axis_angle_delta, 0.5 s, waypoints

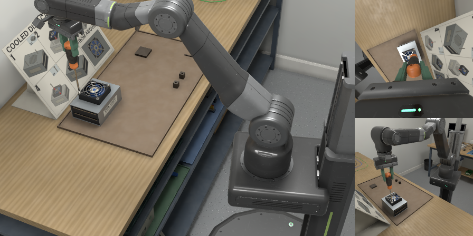R 702 -159 276, 0 0 -100, 85 -52 0, 33. Base. Camera 131 1134 1317, 13 -70 -70, -99 -15 -3

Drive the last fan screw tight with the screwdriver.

position: 0.1 0.1 0.1; rotation: 0.00 0.00 1.00 67.2; gripper: 0.0
base: 0.0 0.0 0.0
